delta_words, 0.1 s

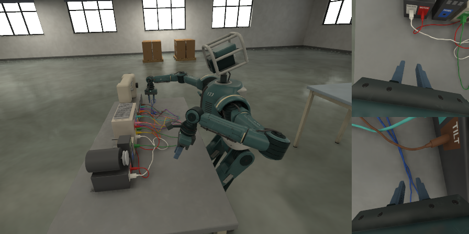R -247 630 1607, -1 100 -6, -100 -1 1, 29. L -12 514 663, -37 93 3, 7 0 100, 29. Base. Camera 672, -1 45 90, 100 3 0

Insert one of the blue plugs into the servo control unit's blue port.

R right 3 down 8 near 26 tipaway 0 close 3 L right 0 B500500500
